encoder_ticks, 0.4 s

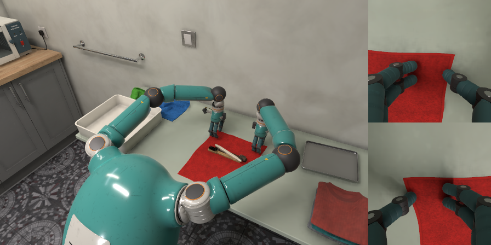R joints 127 68 -85 79 102 -89 -141, 620 -249 17, 1 0 -100, -100 0 -1, 38, tips 0 -28 145, 12 27 146, -12 27 146. L joints 140 30 -98 58 -65 83 55, 613 -24 17, 1 0 -100, 100 1 1, 37, tips 0 28 145, 12 -26 146, -12 -26 146. Torso joints 277. Base. Camera -307 -515 899, 63 48 -61, 57 -82 -6
3490,2821,1083,2946,3209,1034,439,38,0,-28,145,12,27,146,-12,27,146,3641,2387,930,2706,1303,2998,2669,37,0,28,145,12,-26,146,-12,-26,146,277,0,0,2048

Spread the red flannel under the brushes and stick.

3487,2826,1083,2956,3208,1039,444,29,0,-24,145,12,22,146,-12,22,147,3641,2391,929,2718,1301,2993,2677,29,0,24,145,12,-22,146,-12,-22,146,277,0,0,2048
